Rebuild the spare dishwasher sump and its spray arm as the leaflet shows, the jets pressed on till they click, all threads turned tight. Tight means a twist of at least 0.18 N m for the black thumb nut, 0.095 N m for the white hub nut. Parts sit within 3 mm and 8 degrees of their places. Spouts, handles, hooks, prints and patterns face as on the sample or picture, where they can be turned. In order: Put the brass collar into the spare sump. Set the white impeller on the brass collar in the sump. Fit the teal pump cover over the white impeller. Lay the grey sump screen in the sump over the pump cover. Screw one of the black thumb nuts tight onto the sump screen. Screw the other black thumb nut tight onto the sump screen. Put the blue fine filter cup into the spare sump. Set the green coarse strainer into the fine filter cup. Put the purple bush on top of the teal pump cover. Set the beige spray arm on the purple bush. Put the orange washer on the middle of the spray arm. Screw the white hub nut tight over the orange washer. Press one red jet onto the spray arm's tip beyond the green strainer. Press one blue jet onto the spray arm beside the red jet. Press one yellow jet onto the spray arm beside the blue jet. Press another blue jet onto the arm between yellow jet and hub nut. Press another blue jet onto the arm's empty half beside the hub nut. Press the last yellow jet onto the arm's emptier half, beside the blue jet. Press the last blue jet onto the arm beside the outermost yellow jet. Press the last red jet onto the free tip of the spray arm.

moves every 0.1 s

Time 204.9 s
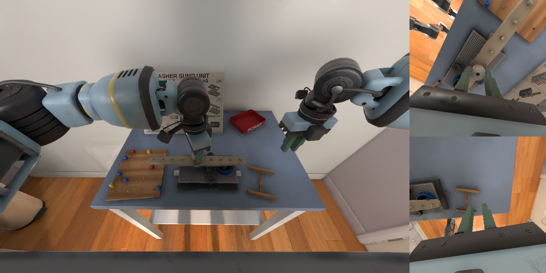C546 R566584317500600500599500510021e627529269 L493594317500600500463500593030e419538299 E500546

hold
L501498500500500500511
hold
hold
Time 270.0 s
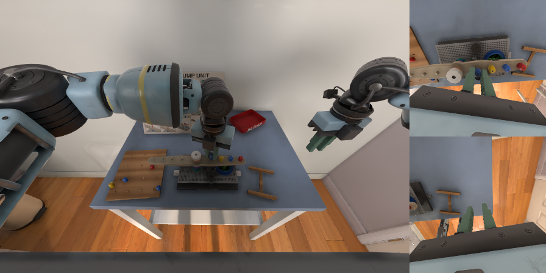C546 R586584317500600500599500510021e636533258 L506595317500600499595500468014e431532301 E500546

L500503500
L500506500
L500507500
L500508500500500503500
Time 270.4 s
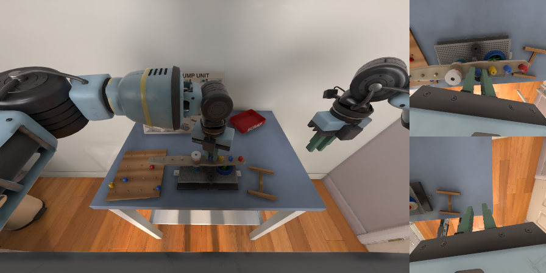C546 R586584317500600500599500510021e636533258 L506597317500600499595500468014e431533301 E500546

L501509500500500506500
L501506500
hold
hold
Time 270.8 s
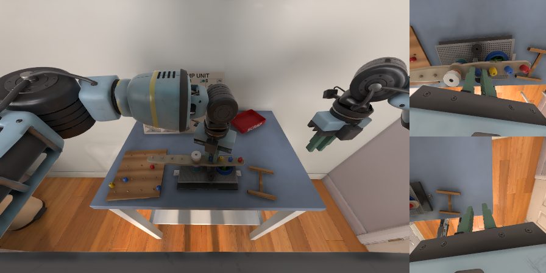C546 R586584317500600500599500510021e636533258 L506599318495600499595505468014e434534301 E500546

L500500500500500497500
L500497500500500494510
L500497500500500495507
hold
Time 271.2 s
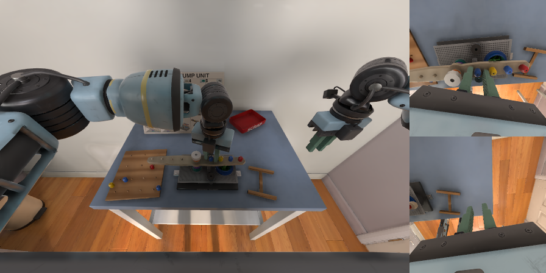C546 R586584317500600500599500510021e636533258 L506598317500600499595500468021e431534301 E500546

hold
L500499500
L500492500e500493499
L499485499e499488498
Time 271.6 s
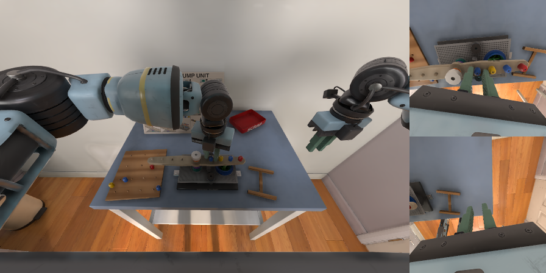C546 R586584317500600500599500510021e636533257 L506595317500600499595499468021e431533301 E500546

L500488499
hold
L500501500
L499501500500500500479
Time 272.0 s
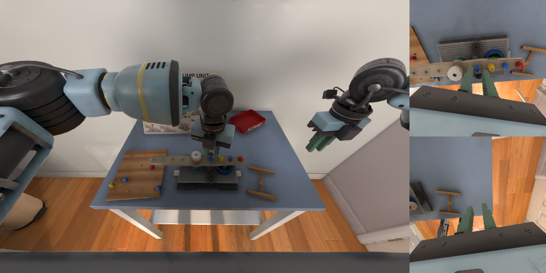C546 R586584317500600500599500510021e636533258 L506594317500600499595500468020e431531300 E500546

hold
L500500500
hold
L501501500500500501500
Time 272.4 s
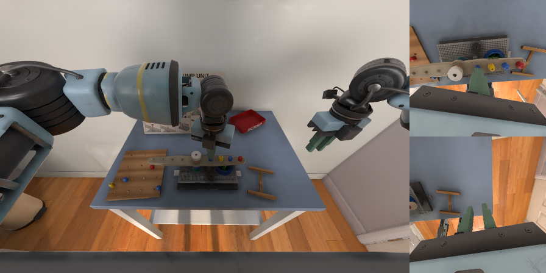C546 R586584317500600500599500510021e636533258 L506594317500600499595500468000e430531301 E500546

L501504500500500504500
L501507501500500506500
L502511500500500504500
L501514500
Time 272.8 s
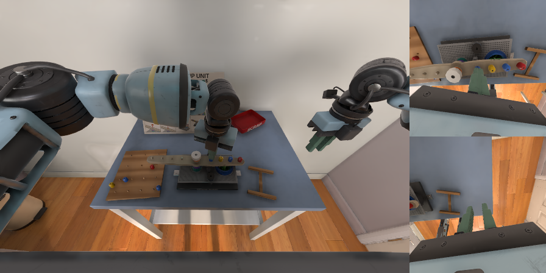C546 R586584317500600501599500510021e636533258 L506596318494600500595505468000e434532301 E500546

L500518499
L500522499
L500523499
L500521499
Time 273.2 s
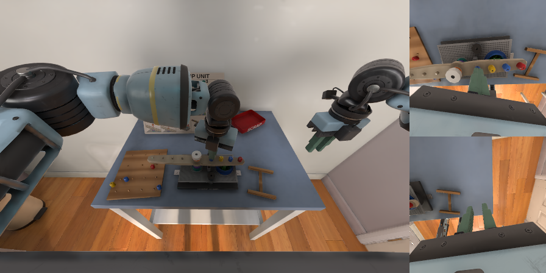C546 R586584317500600501599500510021e636533259 L506596318494600501595506469000e435532302 E500546

L500513499
L500504499
L499498499499500497500
L498495499500500493523
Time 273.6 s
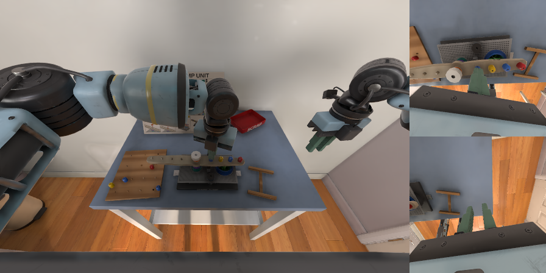C546 R586584317500600500599500510021e635533257 L506595317497600499595503468000e433532301 E500546

L498494499
L499497500500500498500
hold
L501502501
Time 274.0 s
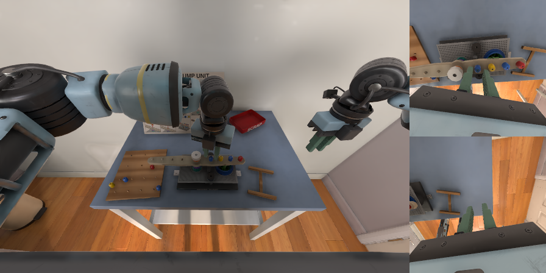C546 R586584317500600500599500510021e636533258 L506594317500600500595500468023e430532301 E500546

L500508500
L500513500e502505501
L500510500e500501500
hold
